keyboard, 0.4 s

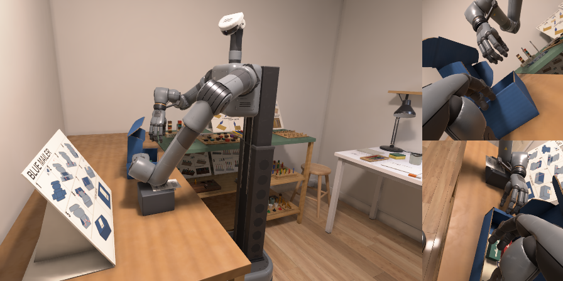R -247 297 1190, 2 98 22, -11 22 -97, 64, tips 16 6 124, 27 87 125, 6 87 125, -16 88 121. L -278 396 958, -20 79 59, 24 62 -75, 67, tips 17 -7 124, 28 -94 124, 6 -86 125, -16 -87 121. Base. Camera 452, 1 25 97, 100 -4 0

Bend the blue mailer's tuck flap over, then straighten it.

R> a2 f2 s1 L> s1 x15 index -1 6 -1 B 0 0 -0.1
